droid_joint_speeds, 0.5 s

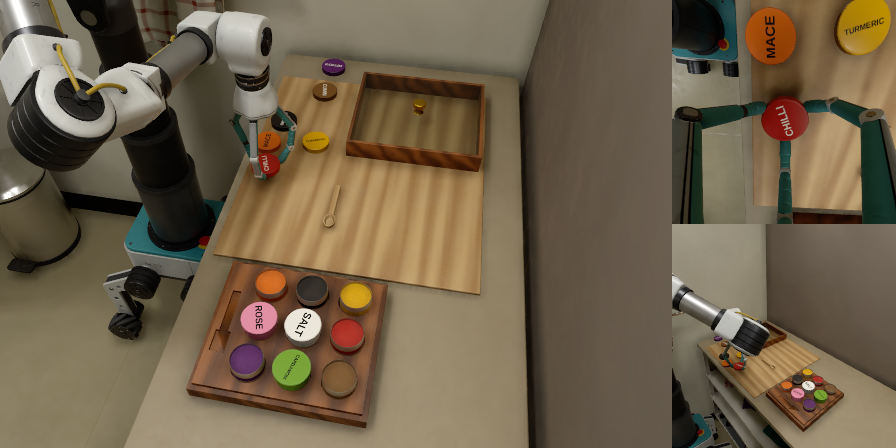R joints 52 52 -97 132 46 -80 111, 345 -156 43, 0 0 -100, 90 -43 0, 52, tips 0 -31 197, 28 17 198, -28 18 199. Torso joints 518. Base. Camera 650 -950 870, -12 62 -78, 98 19 -1

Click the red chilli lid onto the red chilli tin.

[0.22, 0.32, 0.18, -0.10, 0.41, 0.06, -0.20, 0.78, 0.000, 0.000, 0.000, 0.000, 0.000, 0.000, 0.000, 0.000, 0.000, -0.001, 0.000, 0.000, 0.000]
